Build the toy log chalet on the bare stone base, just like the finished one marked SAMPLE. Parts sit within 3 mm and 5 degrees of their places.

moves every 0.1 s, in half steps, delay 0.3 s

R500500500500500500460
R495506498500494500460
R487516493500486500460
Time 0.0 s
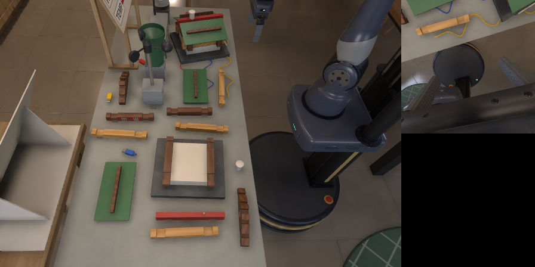C556 R557649468499600500498500600110e619554423

R481530490500478500460
R475540489500468500460
R475544489500464500468
R478542489500462500500
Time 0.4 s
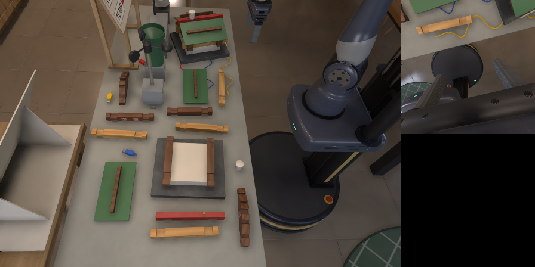C556 R556651467500600500493500600089e618555424

R481540490500462500500
R482538492500462500500
R482536492500462500500
R482536492500462500500
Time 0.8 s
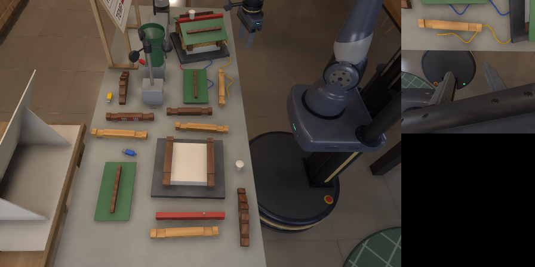C556 R551660465500600500468500595053e611556427

R484536493498462501500
R484534493498462501500
R483534491501462502500
R483534491501464502500
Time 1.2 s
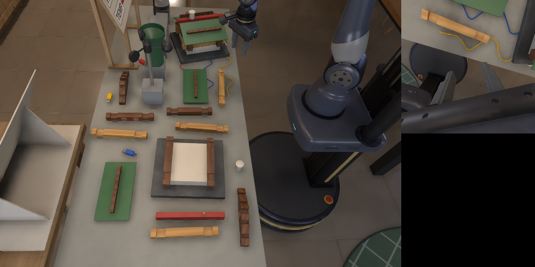C556 R546669463500600500439500579048e604558430

R484534493500464500500
R483536494500462500500
R482536492500462500500
R482538492500464500500
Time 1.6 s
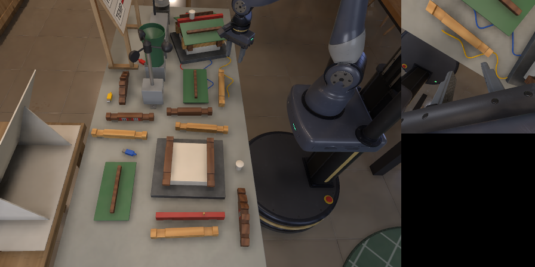C556 R543676461500600500422500562048e598560432

R482540492500462500500
R482542492500462500500
R482542492501464502500
R484542493501470502500
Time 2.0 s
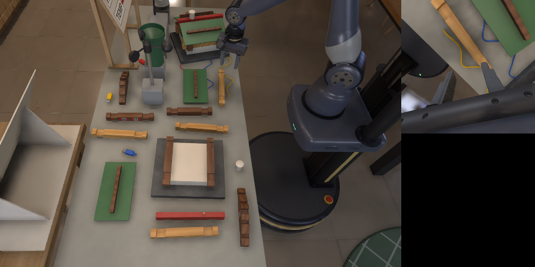C556 R539684459500600500407500537048e590564435

R489536492500476500500
R493528495498482501500
R496514497498490501500
R500504500
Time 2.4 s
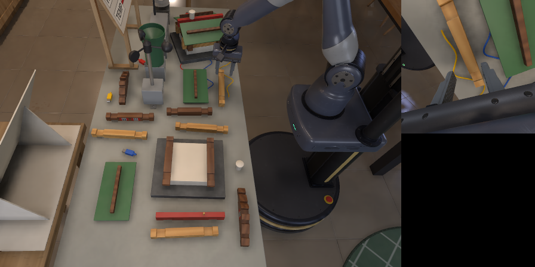C556 R535695457500600500400500510048e583568437

R500500500
hold
hold
R502510499
R501526502500502500492
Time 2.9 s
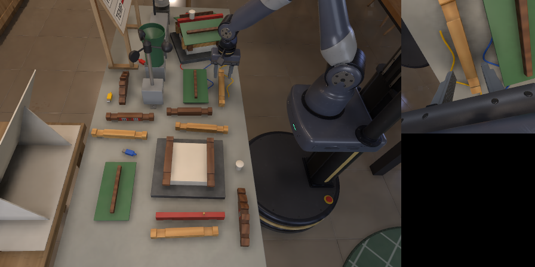C556 R533698457500600500400500503048e579571438

R501536502
R500536500501500502500
R502532499
R502524499
R501512502
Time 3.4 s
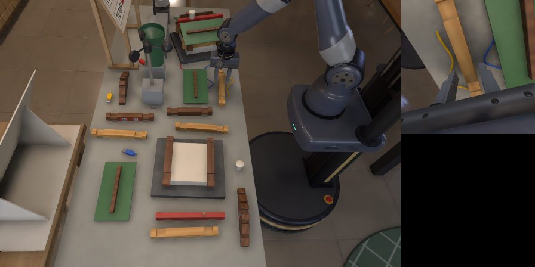C556 R533702457500600499400500504040e576573439

R500504500
hold
R502500499500500500460
hold
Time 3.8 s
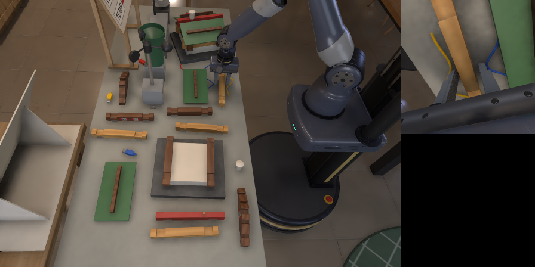C556 R533708457500600500400500504040e573576441

hold
hold
hold
hold
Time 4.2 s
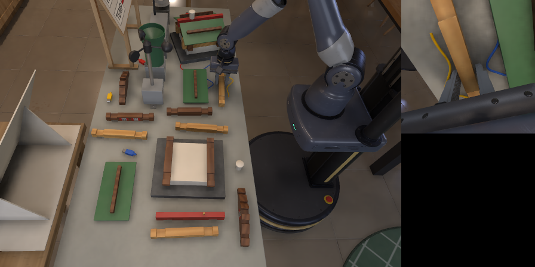C556 R533708457500600500400500504025e573576441

R501478497500502500500
R496456489500506500500
R489450460500518500500
R480456431500528500500
R477462419500534500500
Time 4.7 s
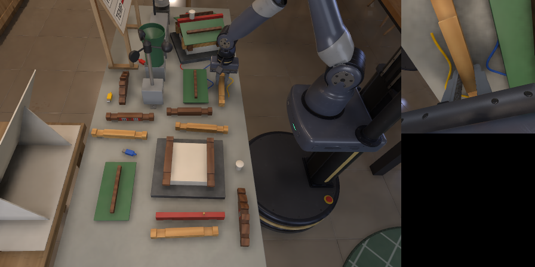C556 R533707457500600500400500504023e574575440

R478470420500538500500
R479476425500538500500
R479480429498538501500
R481482433498538501500
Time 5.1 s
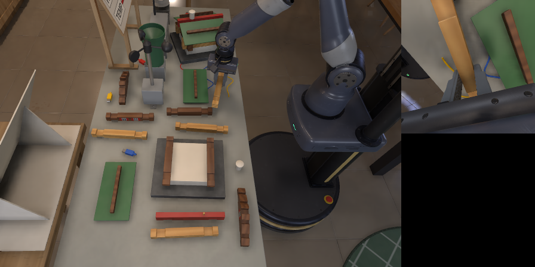C556 R530697444500600501403500523023e578570431

R481484433498538501500
R480484436498536501500
R481486437500536500500
R481486437500538500500
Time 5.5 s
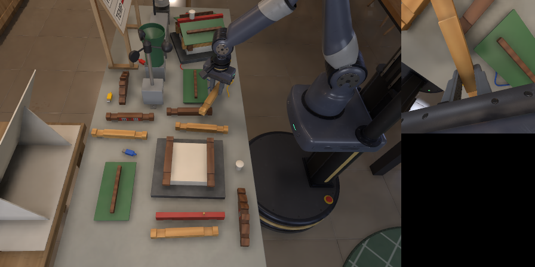C556 R525693429500600501413500549023e578569423

R483486436498538501500
R484488438498536501500
R484488438500536500500
R480490436500538500500
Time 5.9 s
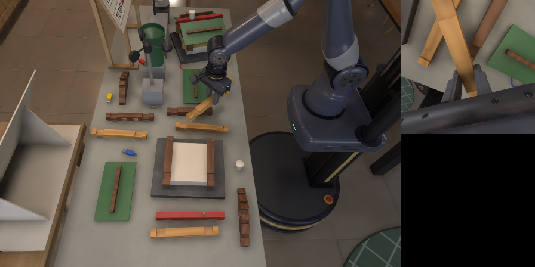C556 R521690416500600501428499569023e578569416

R481490433498538501500
R481490433498536501500
R480490428498536501500
R478494423498538501500
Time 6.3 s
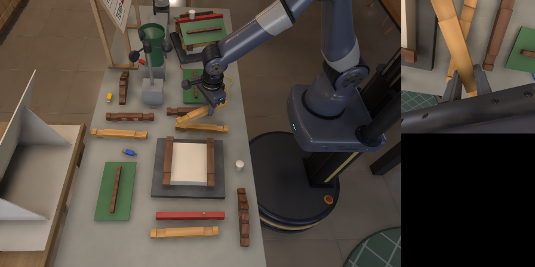C556 R518687402500600501450499586023e577570409

R477496421500536500500
R477500421501532502500
R480506428499528503500
R488516454498518501500
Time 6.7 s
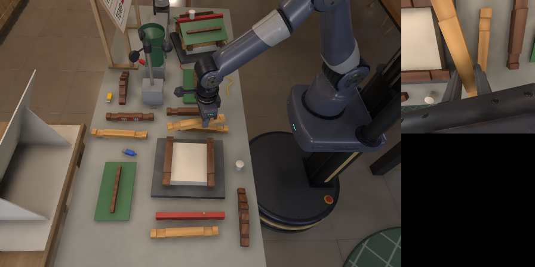C556 R513686386500600500476500597023e574573402

R495520480498508501500
R499514494498504501500
hold
hold
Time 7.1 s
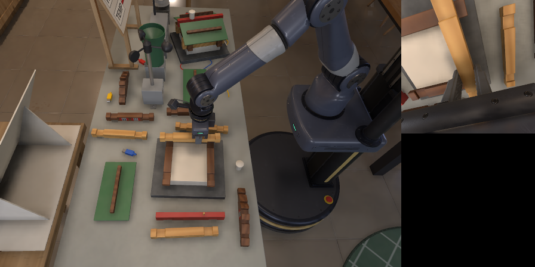C556 R508687369500600501499499600023e571578394

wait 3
R502496503
hold
R502496503
hold
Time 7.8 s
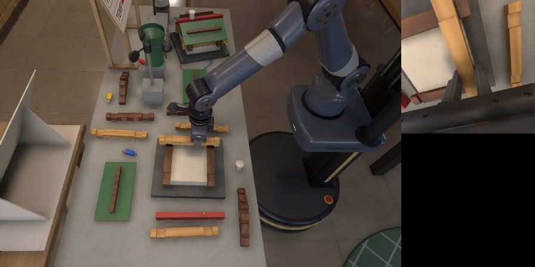C556 R508689368500600500501500600023e570579394

hold
R505508502
R507516501
R504518500
R503518501
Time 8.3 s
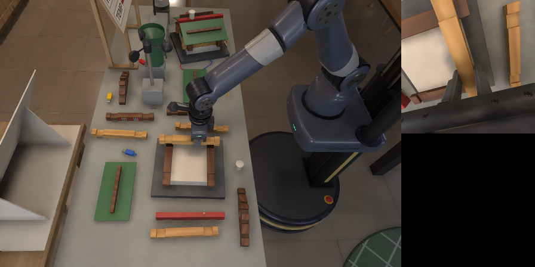C556 R508689369500600500501500600023e570578394

R501516502497500499500
R501512502
R503508501500500500500
hold
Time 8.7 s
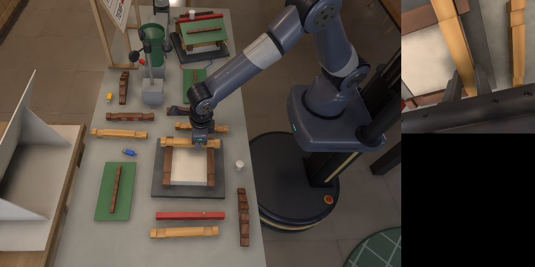C556 R509694369500600500501500600023e568580393

hold
R503500501500500500514
hold
hold
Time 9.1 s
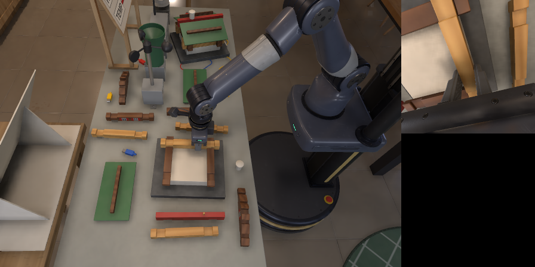C556 R509695369500600499501501600023e567581393

hold
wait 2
R501480502
R502462508500500500510
R514462533500502500500
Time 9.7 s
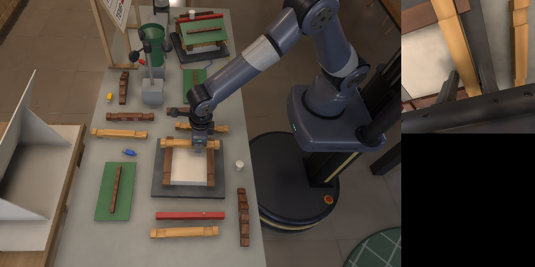C556 R509695369501600500501500600037e567581393

R527476565500504500500
R536494585500504500500
R539512590500504500500
R536526581500504500500
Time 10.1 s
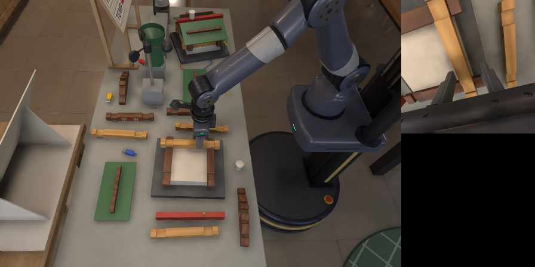C556 R511689373500600500502500600047e570577395

R527532565
R519532542
R511526519502502499500
R504514507
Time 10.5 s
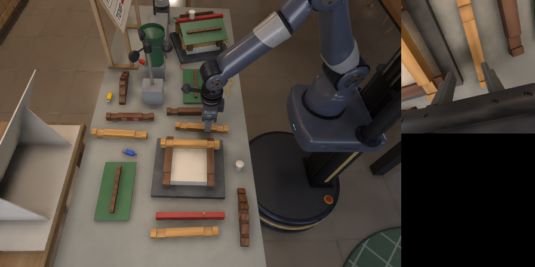C556 R518693391500600499505501600047e574572404

hold
R501498502
hold
R503500501
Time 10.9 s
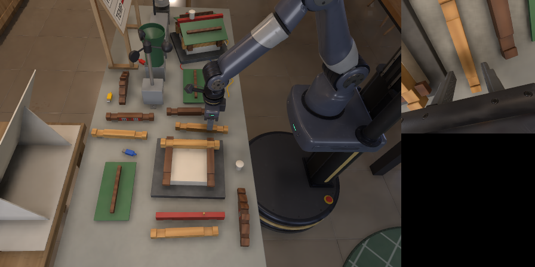C556 R519697395501600500506500600047e572574406

R503510501
R501522502501500502493
R501530502
R500532500
R500528500498500501500
R501524502
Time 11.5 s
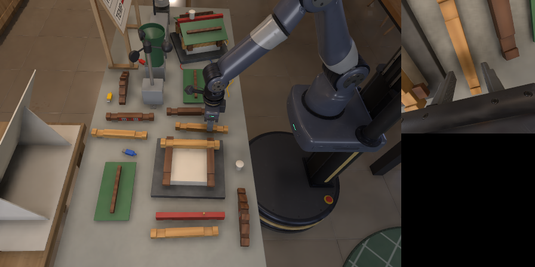C556 R520700395500600500506500600045e571575406

R501518502
R503512501
hold
R501500502
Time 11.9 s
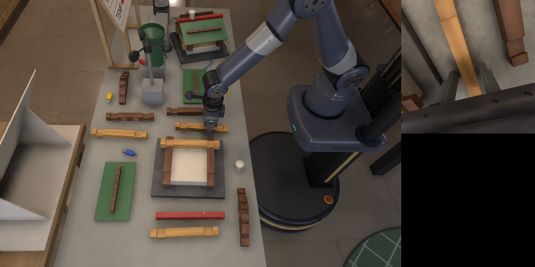C556 R519706395500600500506500600040e567578405

R500498500500500500460
hold
hold
hold
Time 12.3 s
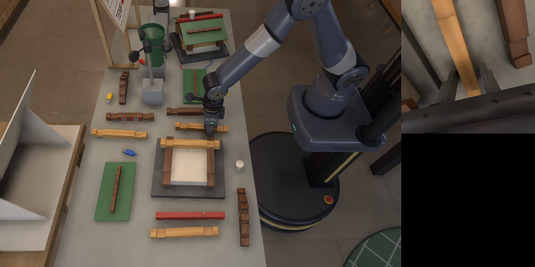C556 R520708395500600500506500600040e566579405

hold
hold
hold
hold
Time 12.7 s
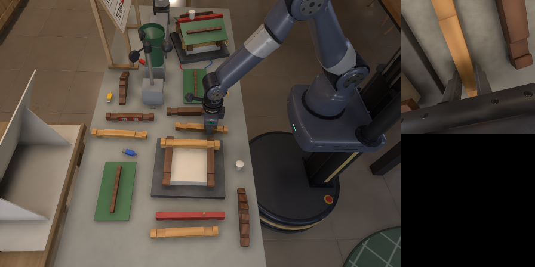C556 R519708395500600500506500600024e566579405

R500476500
R497452495
R489430472500498500500
R479424445500496500500
R471430427500496500500
R467440417500496500500
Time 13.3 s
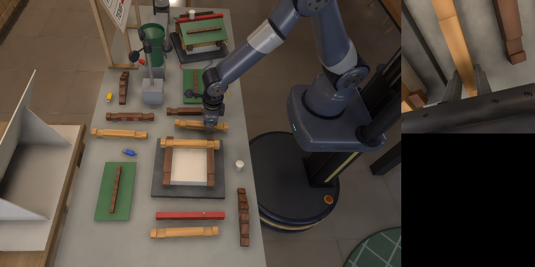C556 R519703395500600500506500600023e568577405

R468460419500496500500
R471480427500496500500
R481506453
R493520479
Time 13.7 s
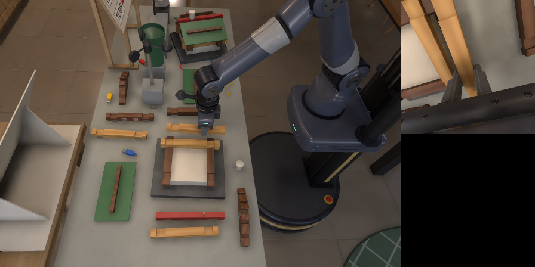C556 R512687377500600500503500600023e573574400

R501516497
hold
hold
R501498502
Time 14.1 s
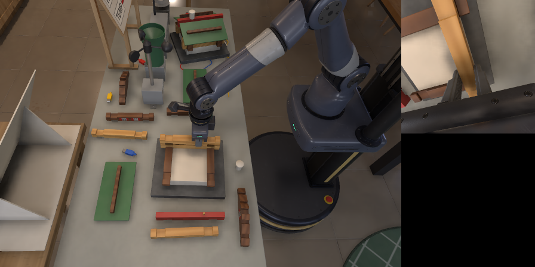C556 R509688369501600501501499600023e570578394

R501500502
R501508502498500501500
R501516502
R501526502
R501534502
R501540502
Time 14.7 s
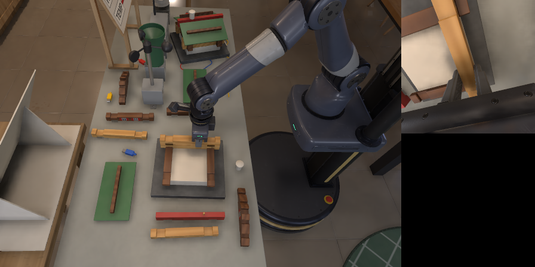C556 R509689369500600500501500600023e570578394

R504540503
R504538503
hold
hold
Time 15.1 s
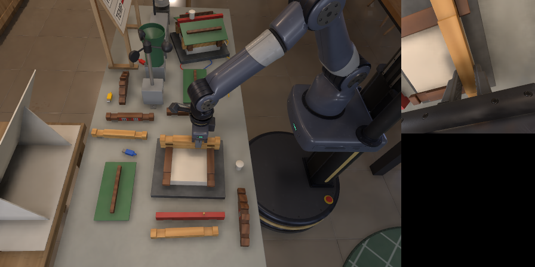C556 R509690369499600499501501600023e569579394

R504520503
R503502501
R503482494
R504464482
R500466452
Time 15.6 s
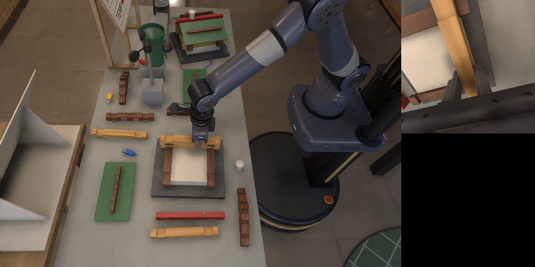C556 R509690369499600500501500600023e570579394

R500484422
R499500409
R499506409500498500500
R500512422
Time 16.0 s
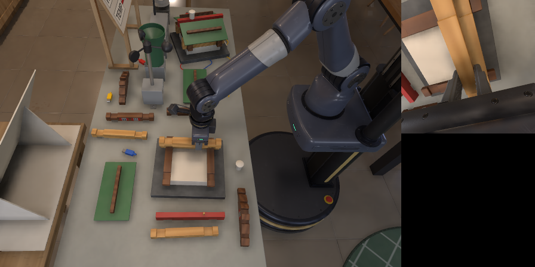C556 R509685361500600500501500600023e572578392

R500516438
R500518463
R501518486
R502510499
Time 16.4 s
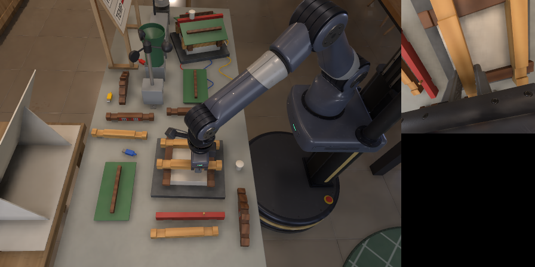C556 R509687342500600501500499600023e570584382

hold
hold
hold
R503508501
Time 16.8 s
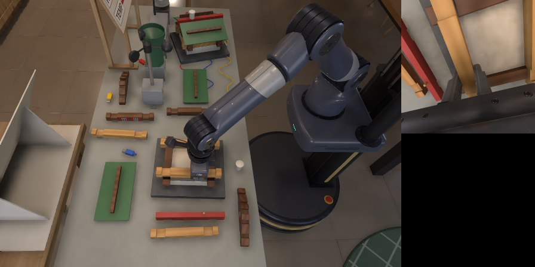C556 R509690339500600500500500600023e568587379

R503516501
R503518501
R501516502
R501516502
R503514501
